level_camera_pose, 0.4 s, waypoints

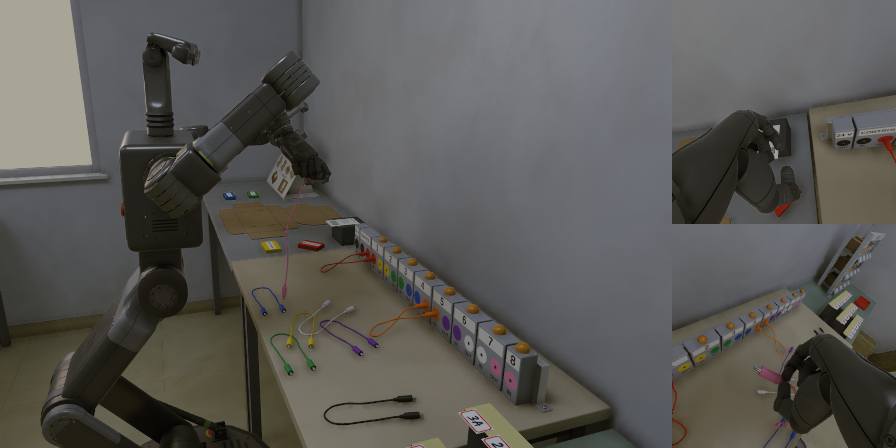R -68 312 1380, 16 97 19, 66 3 -75, 0, tips 17 39 106, 19 55 108, 6 45 63, -10 43 56, -22 42 51. L -58 420 1771, 20 95 -25, -78 0 -62, 13, tips 17 -27 107, 18 -67 108, 6 -43 74, -10 -41 66, -22 -39 59. Base. Camera 652, 0 30 95, 100 -1 0
R483578595516597519566503425000t500500500i500500500m500500500r500500500l500500500 L486605693520595475422500438013t500500500i500500500m500500500r500500500l500500500 B500500500

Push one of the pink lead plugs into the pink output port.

R494580566518597516555504417000t501509495i502491495l501500500 L485605693519595475422500438013l500500499
